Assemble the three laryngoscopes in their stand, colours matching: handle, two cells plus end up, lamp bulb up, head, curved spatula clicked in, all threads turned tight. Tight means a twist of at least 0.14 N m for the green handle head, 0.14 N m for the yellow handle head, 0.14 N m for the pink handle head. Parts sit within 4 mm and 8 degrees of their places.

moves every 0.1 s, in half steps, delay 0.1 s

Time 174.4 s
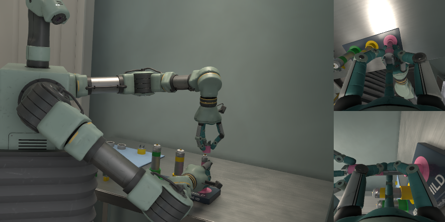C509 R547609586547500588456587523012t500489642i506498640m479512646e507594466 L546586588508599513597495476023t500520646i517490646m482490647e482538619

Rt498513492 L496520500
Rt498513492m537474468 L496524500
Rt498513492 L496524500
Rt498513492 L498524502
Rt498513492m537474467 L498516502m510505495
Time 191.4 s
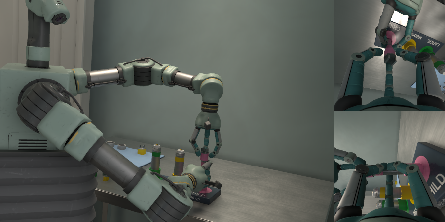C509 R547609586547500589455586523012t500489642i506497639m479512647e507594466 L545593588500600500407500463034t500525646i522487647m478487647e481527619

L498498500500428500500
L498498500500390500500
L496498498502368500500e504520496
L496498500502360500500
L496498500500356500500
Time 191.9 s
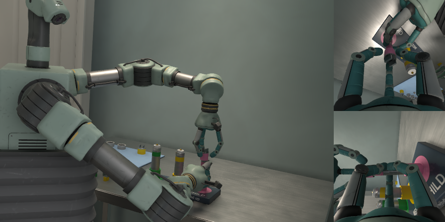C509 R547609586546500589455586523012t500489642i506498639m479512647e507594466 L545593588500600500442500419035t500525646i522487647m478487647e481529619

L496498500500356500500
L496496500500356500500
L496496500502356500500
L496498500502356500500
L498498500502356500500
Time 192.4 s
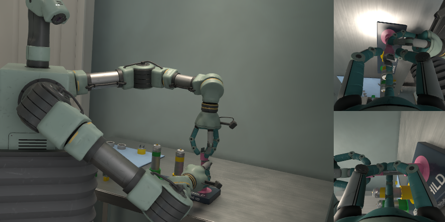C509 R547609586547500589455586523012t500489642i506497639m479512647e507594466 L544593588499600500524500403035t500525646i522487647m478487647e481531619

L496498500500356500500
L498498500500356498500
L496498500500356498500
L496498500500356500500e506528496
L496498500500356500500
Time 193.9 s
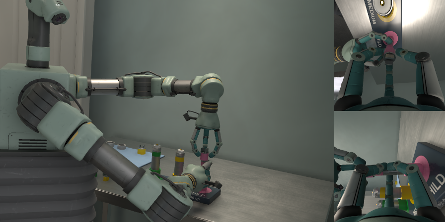C509 R547609586547500589455586523012t500489642i506497639m479512647e507594466 L544593588500600499499501600035t500525646i522487647m478487647e482541620

L496498500500386500500t500496501i495503500m505503500
L496500500500428500500
L498500500t500494500i495503500m505503500
Lt500498500i495503500m505503500
Lt500498499i498501499m502501499
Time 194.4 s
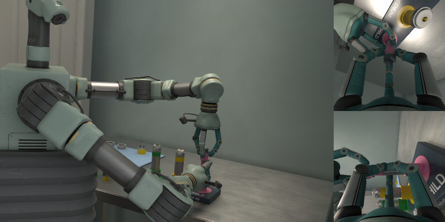C509 R547609586546500589455586523012t500489642i506497639m479512647e508594466 L544593588500600499436501577026t500522647i518490647m482489647e482545620

Lt500493497i493504496m507504496
Lt500489495i488506493m511507493
Lt500487494i485508492m514509492
L496498500500502500500t500491496i489505495m510507495
L496498500500532500500m509506496
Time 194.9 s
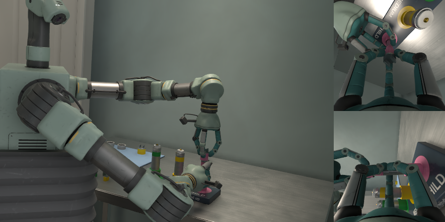C509 R547609586546500589455586523012t500489642i506497639m479512647e508594466 L544593588500600499435501576023t500520647i517491646m484490646e482545620

L496498500500572500500
L498498500500610500500i490506496
L498498500500632500500
L498498500500640500500
L498498500500644500500i491507495m511506495
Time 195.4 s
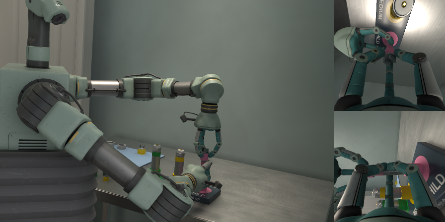C509 R547609586547500589455586523012t500489642i506497639m479512647e508594466 L544593588500600500486500599023t500520647i516490647m483491647e482543620

L496498500500644500500
L496498500500644500500
L496498500498644500500
L498498500498646500500e503488492
L498498500498646500500
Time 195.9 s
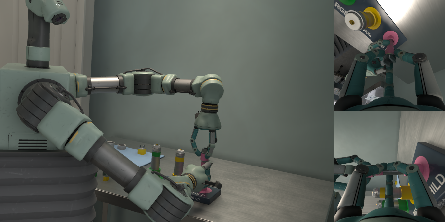C509 R547609586547500588455586523012t500489642i506497639m479512647e508594466 L544593588499600500573501568023t500520646i516490647m483491647e482538620

L498498500500646500500
L496498498500644500500i491508495m512505495
L496498498500644500500
L496498498500644500500
L496498500498646500500
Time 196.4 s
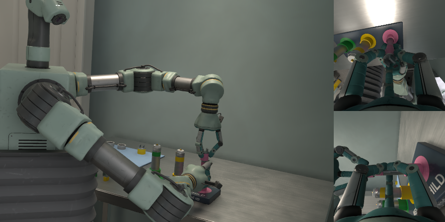C509 R547609586547500588455586523012t500489642i506497639m479512647e508594466 L544593588499600500597501478023t500520646i517490647m483490647e481534620

L496498500498646500500
L496498500498646500500
L498498500500644500500
L496498500500644500500
L496498498500644500500e503496492
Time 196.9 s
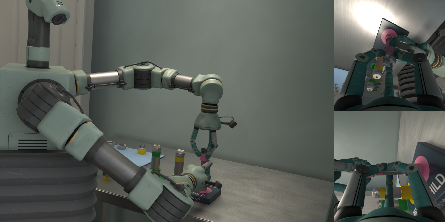C509 R547609586547500588455586523012t500489642i506497639m479512647e508594466 L544593588500600500536501407023t500520646i517490647m483490647e481531620

L496498498500646500500
L496498500498646500500
L498498500500646500500
L496498500500644500500t500493497i491507495m511506494
L496498500500644500500t500493498i492506496m510506495
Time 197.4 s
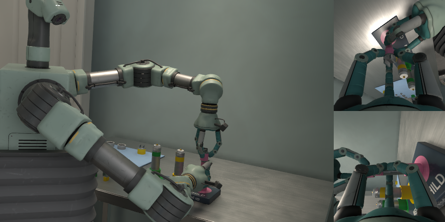C509 R547609586547500589455586523012t500489642i506497639m479512647e508594466 L544593588500600500436501423023t500520646i516490646m483490647e481528619

L496496500500614500500t500497499i496503498m505503498
L496496500500572502500t500500499i501500500m500499500
L498496500t500501499i502499500m499499500
L498496500500512500500t500503500i503499500m498498500
Lt500504500i503499500m497498500
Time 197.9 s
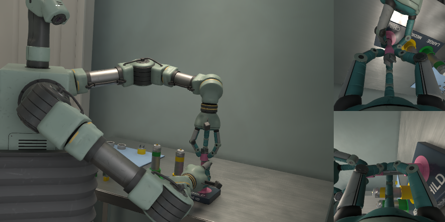C509 R547609586546500589455586523012t500489642i506497639m479512647e508594466 L544593588500600500407500464028t500522646i518489647m481489647e481527619

Lt500504500i504498500m496497499
Lt500502500m497498500
Lm498499500
L496498500500498500500
L496498500500468500500
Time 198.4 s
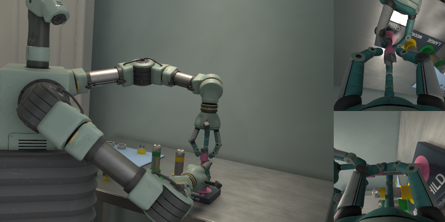C509 R547609586546500589455586523012t500489642i506497639m479512647e508594466 L544593588500600500406500465035t500526646i522487647m478487647e481527619

L496498500500424500500
L496498500500384500500
L498498500500360500500e506522496
L498496500498352500500
L496496500498348500500
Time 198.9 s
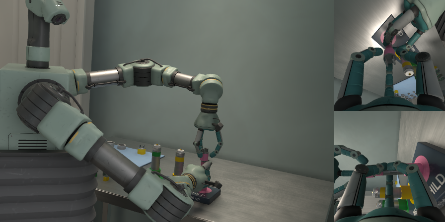C509 R547609586546500589455586523012t500489642i506497639m479512647e508594466 L544593588500600500442500418035t500526646i522487647m478487647e481528619

L496498500498348500500
L496498500500348500500
Rm536476472 L496498500500348500500
L496498500500348500500
L496498500500348500500
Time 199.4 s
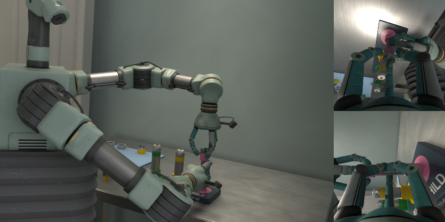C509 R547609586546500589455586523012t500489642i506497639m479512647e508594466 L544593588500600500539500408035t500526646i522487647m478487647e481531620

L498498500500348500500
L498496500500348500500
L498496500500348500500e506526494
L496498500500348500500
L496498500500348500500
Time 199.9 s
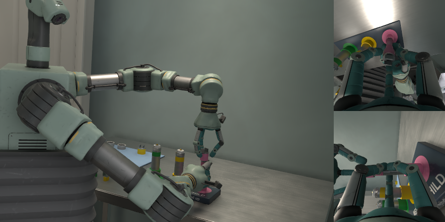C509 R547609586546500589455586523012t500489642i506497639m479512647e508594466 L544593588500600500599500485035t500526646i522487647m478487647e481533620

L496498500500348500500
L496498500500348500500
L498498498500348500500
L498498500500348500500
L498498498500348500500
